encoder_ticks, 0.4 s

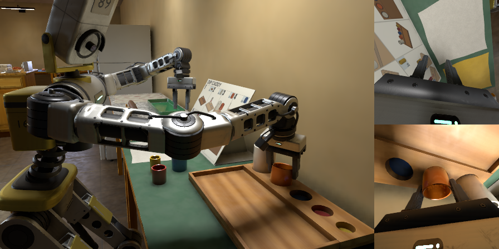R joints 81 18 -67 46 74 -85 -16, 642 -155 61, 18 18 -97, -66 75 1, 62. L joints 98 63 -77 109 -74 105 -66, 387 269 172, -4 -10 -99, -90 43 -1, 41. Torso joints 307. Base. Camera 284 -836 399, 11 96 -27, 99 -12 0
2974,2250,1289,2571,2894,1085,1865,62,3169,2768,1171,3292,1211,3246,1300,41,307,0,0,2048

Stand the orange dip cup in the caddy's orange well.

2967,2249,1285,2563,2887,1092,1859,51,3168,2765,1170,3290,1210,3246,1300,41,307,0,0,2048
